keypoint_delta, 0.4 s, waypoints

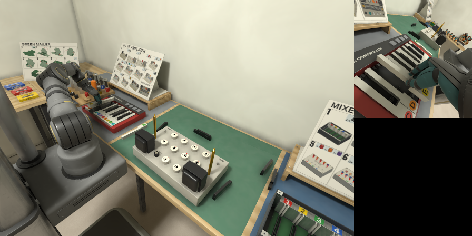R -445 532 936, 10 98 19, 79 4 -61, 7, tips 13 33 105, 18 53 107, 3 52 107. Base. Camera 610, 3 56 83, 100 -5 0

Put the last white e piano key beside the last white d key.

R487512503526500491516496500t501519492i499491498m500491496 B500500500
